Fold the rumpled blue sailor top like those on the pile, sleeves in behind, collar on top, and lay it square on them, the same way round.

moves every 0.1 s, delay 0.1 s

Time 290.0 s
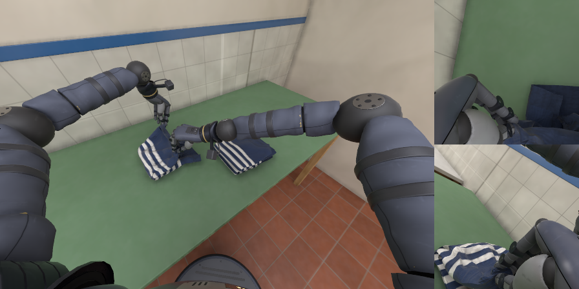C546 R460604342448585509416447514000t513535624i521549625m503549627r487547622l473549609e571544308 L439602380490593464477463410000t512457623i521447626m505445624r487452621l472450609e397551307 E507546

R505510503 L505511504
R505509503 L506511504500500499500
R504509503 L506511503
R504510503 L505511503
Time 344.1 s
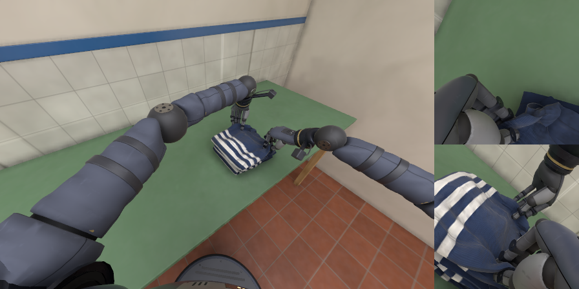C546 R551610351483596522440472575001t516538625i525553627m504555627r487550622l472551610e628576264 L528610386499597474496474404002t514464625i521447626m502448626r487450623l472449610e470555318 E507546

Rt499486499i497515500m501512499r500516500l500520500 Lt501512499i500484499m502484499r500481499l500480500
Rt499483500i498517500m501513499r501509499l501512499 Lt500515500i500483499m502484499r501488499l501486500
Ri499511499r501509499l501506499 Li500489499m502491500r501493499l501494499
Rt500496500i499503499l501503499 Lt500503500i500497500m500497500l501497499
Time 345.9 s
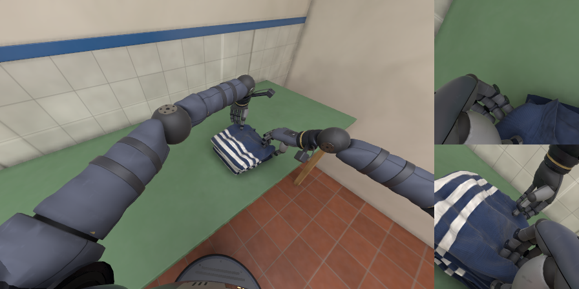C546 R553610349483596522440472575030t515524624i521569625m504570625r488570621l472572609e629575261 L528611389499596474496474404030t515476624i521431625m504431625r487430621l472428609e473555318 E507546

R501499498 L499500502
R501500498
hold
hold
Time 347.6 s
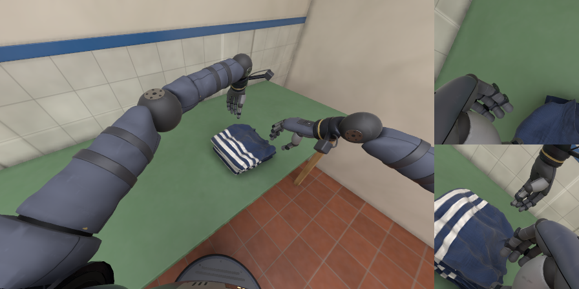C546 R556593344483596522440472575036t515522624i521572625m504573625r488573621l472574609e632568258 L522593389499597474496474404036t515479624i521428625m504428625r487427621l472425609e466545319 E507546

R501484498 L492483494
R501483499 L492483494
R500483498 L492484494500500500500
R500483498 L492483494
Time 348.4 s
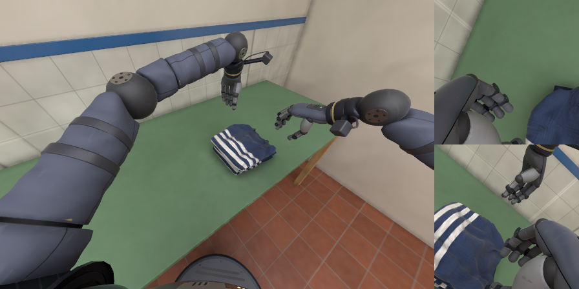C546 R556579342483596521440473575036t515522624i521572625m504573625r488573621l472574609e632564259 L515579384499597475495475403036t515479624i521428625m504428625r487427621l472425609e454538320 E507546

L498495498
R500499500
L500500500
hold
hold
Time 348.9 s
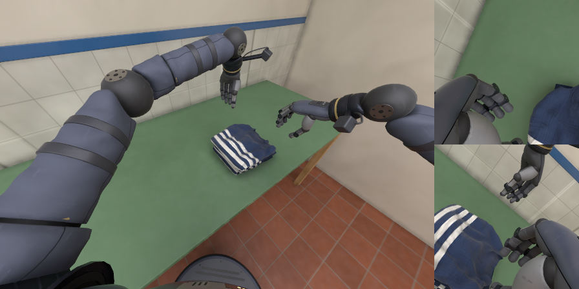C546 R557578342483596522440473575036t515522624i521572625m504573625r488573621l472574609e632563259 L515578384499597474495474403036t515479624i521428625m504428625r487427621l472425609e453537320 E507546

hold
Lt515493501i501489501m500495502r500499500
Lt539475493i502467496m500478504r499487502l499496500
Lt551454478i504447486m500444495r498464499l495483498
Lt538440461i505443474m501430479r496445488l491470491
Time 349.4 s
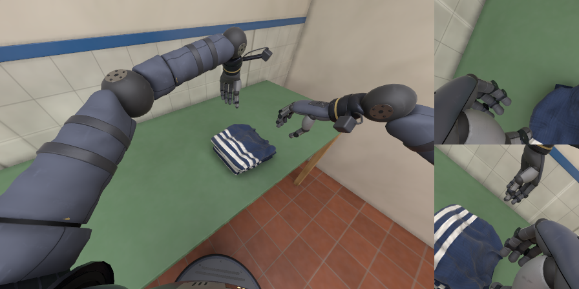C546 R557578342483596522440473575036t515522624i521572625m504573625r488573621l472574609e632563259 L515578384499597474495474403043t552458619i523397623m503404629r486413624l471420609e453537320 E507546

Lt504438454i503465480m501444474r496445477l490463483
Lt487456467i502485487r498468482l493472483
Lt488478482i501496496m500490490
Lt495495497i501494494r500493493l499494494
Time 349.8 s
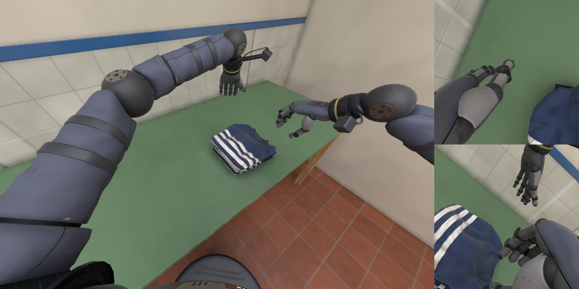C546 R557578342483596522440473575036t515522624i521572625m504573625r488573621l472574609e632563259 L515578384499597474495474403027t558397573i526361602m504348604r483361603l461383591e453537320 E507546

Rt500504500i500496500m500496500r500497500l500495500 L500500499501500500500t497499501l499495494
R500500501t500505500i500495500r500496500l500494500 L499503495503499500500
R501500501499501500500t500505500m500495500r500496500 L497507490505499501500e482497501
R502500502499502499500t500504500i500495500m500495500r500496500l500496500 L496512484508498501500e474497500
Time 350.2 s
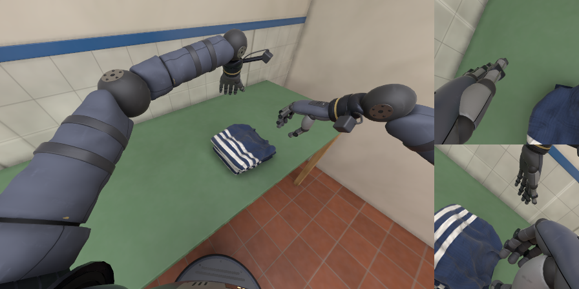C546 R557578342483596521441473576028t515526624i521568625m504569625r488569621l472569609e632563259 L514580382498598479496479402029t556396574i527356597m504347602r483356598l460378586e449537320 E507546

R502500503499502499500t500499500i500499500m499500500r500496500 L496514478510498500500
R503501503498502499500t501508498i500496499m500499499 L495516475511498500500t501501500
R503501503498502498500t500502500i500498500m500498500 L495517476511498500500
R503501504499502498500t500508498i500496499 L496517476511498500500t500501500
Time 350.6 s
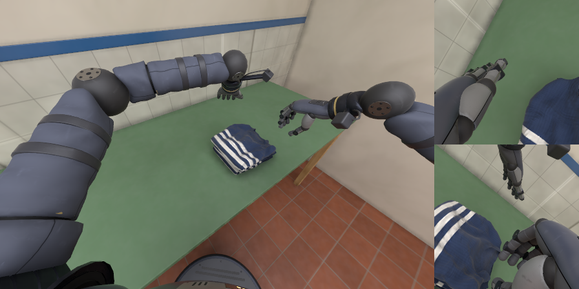C546 R558578344486597519443476578020t516531623i521564625m504566625r488565621l472567609e632563261 L513586372499600495499495400030t556396574i527356597m504347602r483356598l460378585e437537320 E507546

R503500504499502499500t501514496i500492498m500495499 L496517475511498500500t500499500
R503500503498502499500t500498501i500501500m500499500 L496517475511497500500e490501499
R503501503498502499500t500501500i500499500m500499500 L496517476511497500500e496502500
R503501503499502499500t499490503i500505502m500502501 L496517476511498500500e497502500
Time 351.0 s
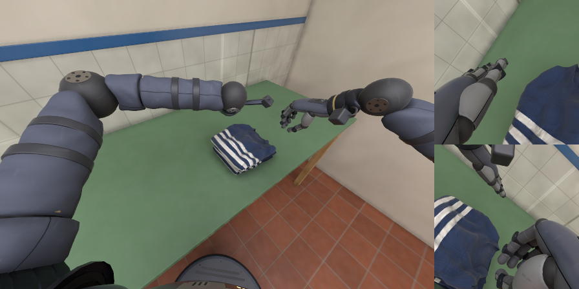C546 R560579345488598517445479580013t516534623i521562624m504563625r488565621l472567609e631563262 L511594362499599513503513401029t556396574i527356597m504347602r483356598l460378585e433538320 E507546

R502502504499502499500e498497504 L497518477511498500500
R499506506498503498500e497496507 L499519481511498500500
R495511507497504498500e495501510 L502521484511499501500
R490517509496506498500e491504516 L505523489511500501500
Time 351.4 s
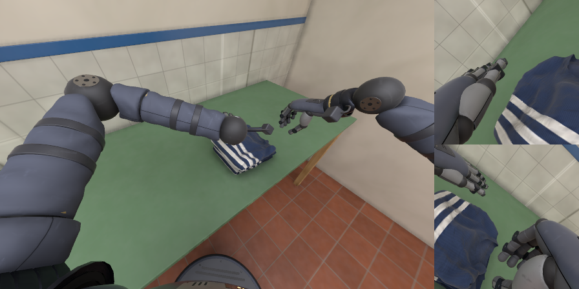C546 R559582348491598515448483583020t515529624i521564626m504565625r488565621l472567609e630562265 L511602354498595530506530405029t556396574i527356597m504347602r483356598l460378585e435541321 E507546

R487520511496507498500 L508523493511500501500
R486522512496508497500 L509524494511500501500
R487521511496507498500 L509523494512500500500
R489517508496506498500 L507520495510500500500
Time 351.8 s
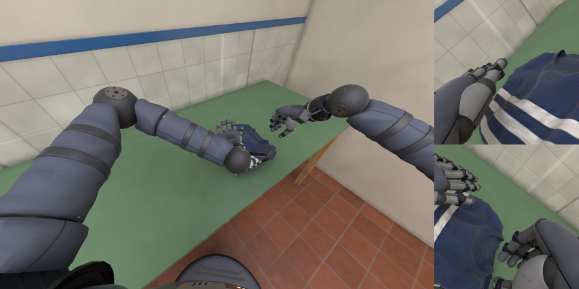C546 R554591352495599509457490590020t515529624i521564626m504565625r488565621l472567609e624564273 L514612352497589546505546412029t556396574i527356597m504347602r483356598l460378585e444549322 E507546

R492512506497504498500 L504514496507500500500
R496506503499502499500 L502507497
hold
hold
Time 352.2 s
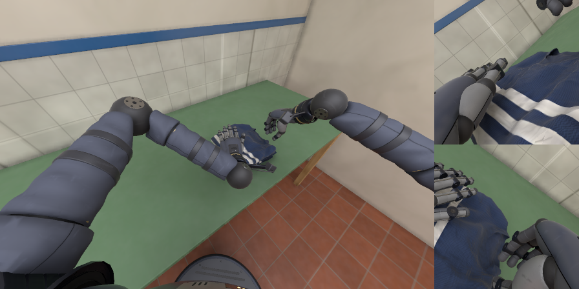C546 R552594354497600506460493592020t515529624i521564626m504565625r488565621l472567609e622565276 L516616351497586552505552415029t556396574i527356597m504347602r483356598l460378585e448553322 E507546

hold
R500500500
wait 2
R499500500 L500501500
R498501500 L500502500
R497503499499501500500 L500504500
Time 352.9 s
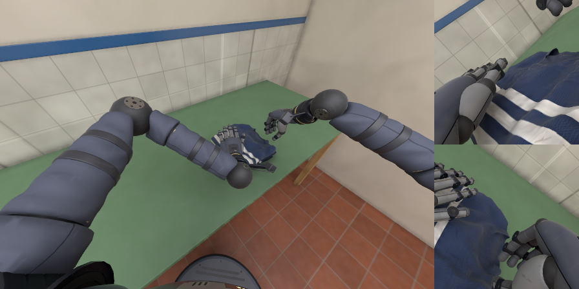C546 R552594354497600507460493591020t515529624i521564626m504565625r488565621l472567609e622565277 L516616351497586552505552415029t556396574i527356597m504347602r483356598l460378585e448553322 E507546

R496504499 L500505500e502501500
R496504499 L500506500e503499500
R496504499 L500505500e502502500
R496504499500501500500 L500505500e502504500
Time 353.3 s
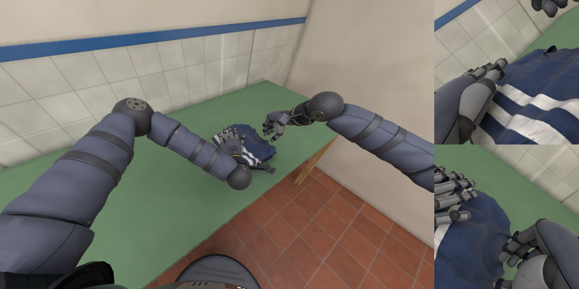C546 R550596353497600506461494592020t515529624i521564626m504565625r488565621l472567609e621566277 L516618351497586552505552415029t556396574i527356597m504347602r483356598l460378585e449554322 E507546

R496504499 L499505500
R496503500 L499505500
R497503500499501500500 L500506500
R497504499 L500506500
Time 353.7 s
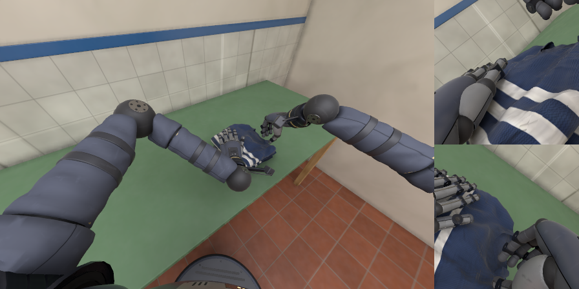C546 R548598353497600506462494592020t515529624i521564626m504565625r488565621l472567609e620567278 L515620351497586552505552415029t556396574i527356597m504347602r483356598l460378585e449555322 E507546

R497504499 L500505500
R496504499 L500505500
R496503499500501499500 L500505499
R496503499 L500505499
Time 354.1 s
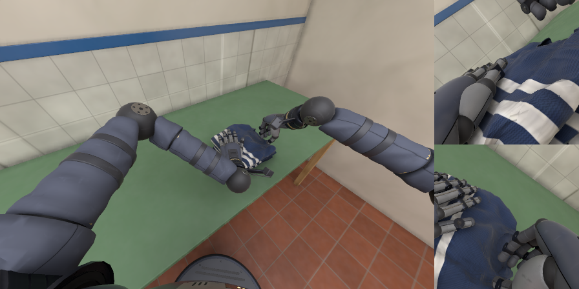C546 R547599353498600505463495593020t515529624i521564626m504565625r488565621l472567609e619568279 L516623351497586551505552414029t556396574i527356597m504347602r483356598l460378585e450557322 E507546

R496503499 L500505500
R496504499499500500500 L500505500
R496504499499501500500 L500506500
R496504499 L500506500
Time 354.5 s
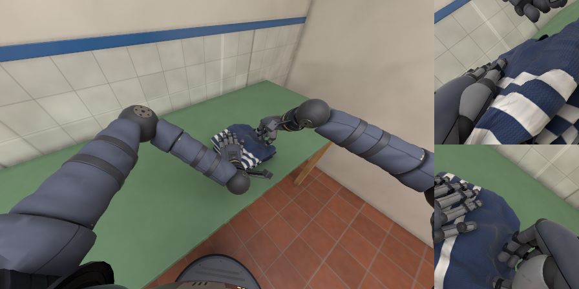C546 R545601352498600504464496593020t515529624i521564626m504565625r488565621l472567609e618568280 L516625351497586552505552415029t556396574i527356597m504347602r483356598l460378585e450559322 E507546

R496504500 L500506500e500509499
R496504500 L500505500e498512499
R496504499499501500500 L499505500e497511499
R496504499 L499506500e499509499
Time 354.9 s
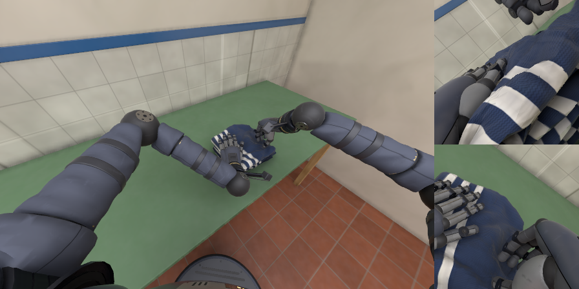C546 R544603352498600504464496593020t515529624i521564626m504565625r488565621l472567609e618569281 L516628351497586552505552415029t556396574i527356597m504347602r483356598l460378585e449563322 E507546

R497503500 L500505500
R498503499 L500505500t500501501
R498501499 L500504500
R499501500 Li500500499
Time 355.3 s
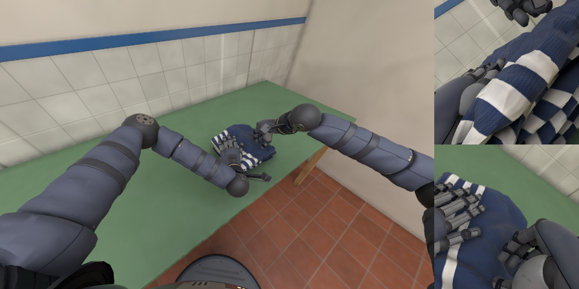C546 R542604352499600503465497594020t515529624i521564626m504565625r488565621l472567609e617570281 L516629351497586552505552415029t555396574i527356597m504347601r483355598l460378585e449564322 E507546

hold
hold
R500500500 Lr499499499
Lt501500500
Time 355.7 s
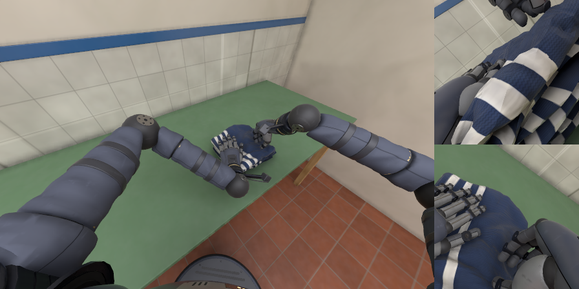C546 R542604352499600503465497594020t515529624i521564626m504565625r488565621l472567609e617570281 L516630351497586552505552415030t555396575i527356596m504347601r482354597l460377585e449565322 E507546

Li500500501
Lm500500501
Lr500501501
Li500500499
Li500499498
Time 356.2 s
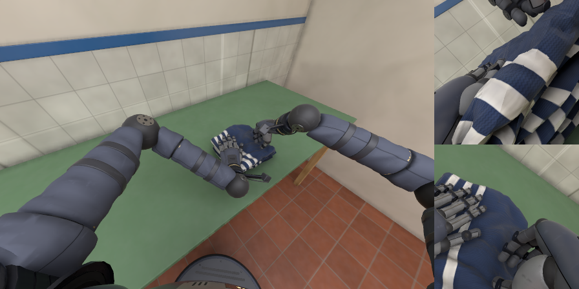C546 R542604352499600503465497594020t515529624i521564626m504565625r488565621l472567609e617570281 L516630351497586552505552415030t556396574i527356597m504346602r482355597l460377585e449565322 E507546

Li500500499m501500500
Li500501501
Lm501500499
R500501500 L500501500m500500499
R500502500 L500502500m500501500
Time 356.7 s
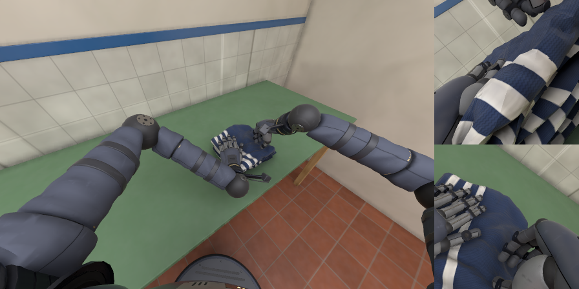C546 R542604352499600503465497594020t515529624i521564626m504565625r488565621l472567609e617570281 L516630351497586552505552415030t556396574i527356596m505346602r482355597l460377585e449565322 E507546

R500503500
R500504500 L500503500
R501504500 L500503500
R501504501 L500503500r501500500
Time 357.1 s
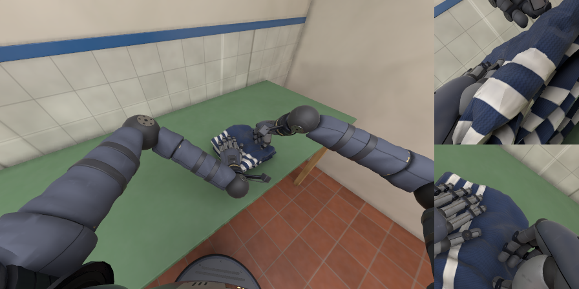C546 R542606352499600503465497594020t515529624i521564626m504565625r488565621l472567609e617571281 L516631351497586552505552415029t556396574i527357596m505347601r482355597l460377585e449565322 E507546

R501504501 L500503501m499500501
R500504500 L500504501
R501504500 L500504500
R501504500 L500504500
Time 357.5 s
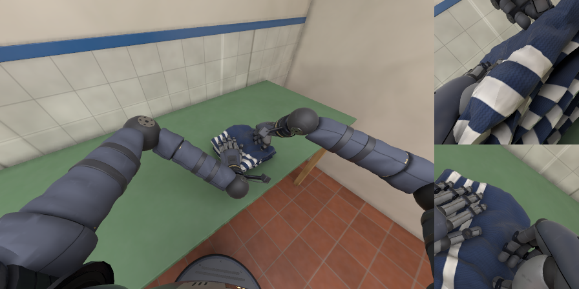C546 R543607352499600503465497594020t515529624i521564626m504565625r488565621l472567609e617571281 L516631351497586552505552415030t555396574i527356596m504346601r483355597l460377585e449566321 E507546

R501505501 L499504500
R500505501 L499505500m500501501e498507499
R500504501 L500505500e497512498
R500504500 L500505501i499500501l500499500e496512498
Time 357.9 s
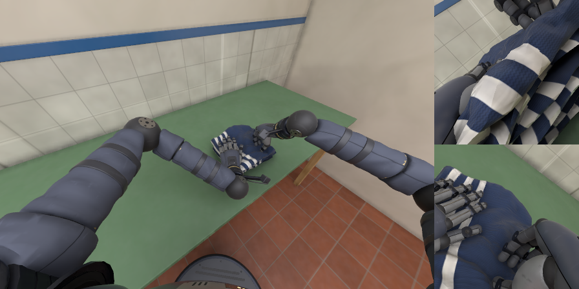C546 R543609352499600503465497594020t515529624i521564626m504565625r488565621l472567609e617572281 L516633351497585552505552415029t555396574i527356596m504346602r483355597l460377585e448568321 E507546

R500504500500501500500
L499504500
Li500501501r499500500l499500500
Ll499501501
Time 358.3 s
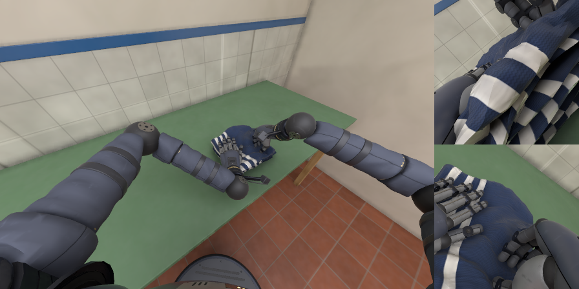C546 R543611352499600503466497594020t515529624i521564626m504565625r488565621l472567609e617573281 L516633351497585552505552415030t555396574i526356597m504346602r483355597l460376585e448570321 E507546

hold
Lm501501501r500501501
Lt501501501i500501500l500500499
hold
hold
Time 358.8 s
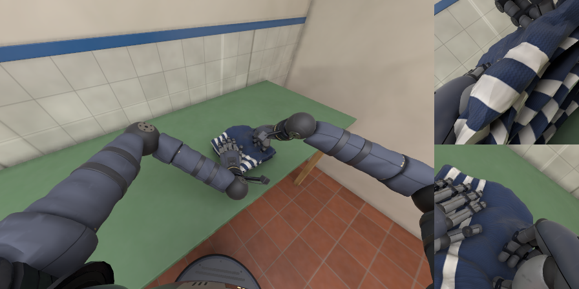C546 R543611352499600503466497594020t515529624i521564626m504565625r488565621l472567609e617573281 L516633351497585552505552415029t555396574i526357597m505347602r482355598l460377585e448570321 E507546

hold
Ll500500501
Li501500500
hold
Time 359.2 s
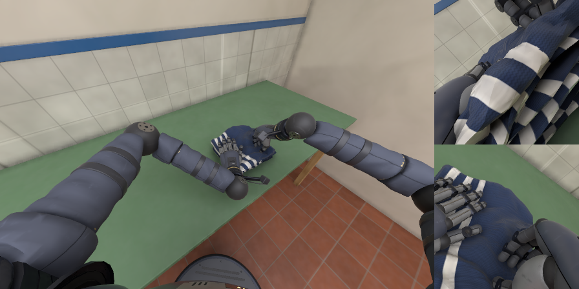C546 R543610352499600503466496594020t515529624i521564626m504565625r488565621l472567609e617573281 L516633351497585552505552415029t556396575i527357597m505347602r482356598l460376584e448570321 E507546

hold
Lr501500500l500499499
Lm499500500
Lt500501500i499500500
Ll501500499
Ll501501500
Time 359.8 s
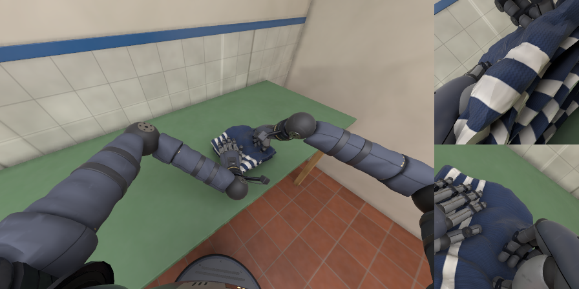C546 R543610352499600503466497594020t515529624i521564626m504565625r488565621l472567609e617573280 L515633351497585552505552415030t555396574i527357596m504347602r483355598l460376584e448570321 E507546

Ll501501500
Lt500500501r499499500l500500498
Lt500499500l499499497
Ll499498496
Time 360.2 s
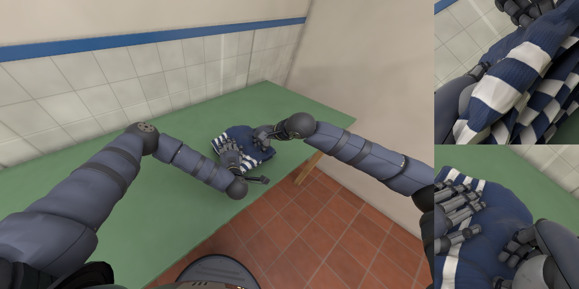C546 R543611352499600503466497594020t515529624i521564626m504565625r488565621l472567609e617573280 L515633351497585552505552415029t555396574i526357596m504347602r482354597l461378587e448570321 E507546

Lt502500500l499497494
Lr500500499l499496493
Lr500501500l498496492
Lm501500500l498496491
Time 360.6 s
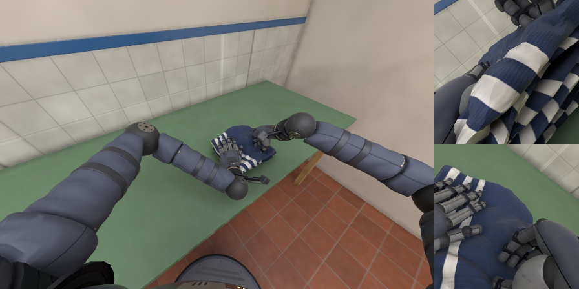C546 R543611352499600503466497594020t515529624i521564626m504565625r488565621l472567609e617573280 L515633351497585552505552415029t556396574i526357596m504347602r482355597l460376584e448570321 E507546

Lt501501501l498496491
Ll500499497
Lr501500501l501502503
Lt500501501i501500501l501504507
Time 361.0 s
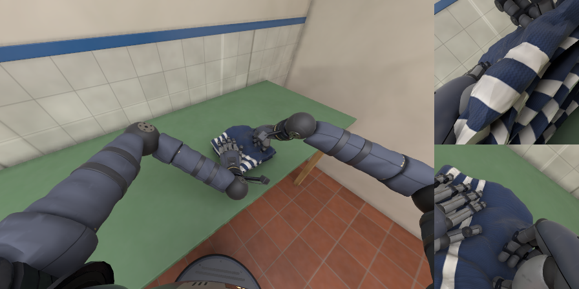C546 R543611352499600503466497594020t515529624i521564626m504565625r488565621l472567609e617573280 L515633351497586552505552415030t556396574i526357596m505346602r482355597l459373578e448570321 E507546

Lm500501501
Lr500501501
Ll501502503
hold
Lt501500500i499500500
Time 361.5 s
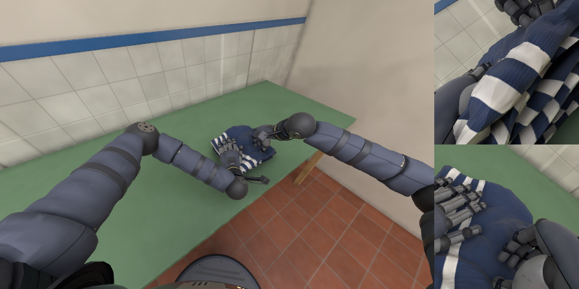C546 R543611352499600503466497594020t515529624i521564626m504565625r488565621l472567609e617573280 L515633351497586552505552415030t555396575i527356597m505347602r483355598l460377584e448570321 E507546

hold
hold
Lr499500500
hold
hold
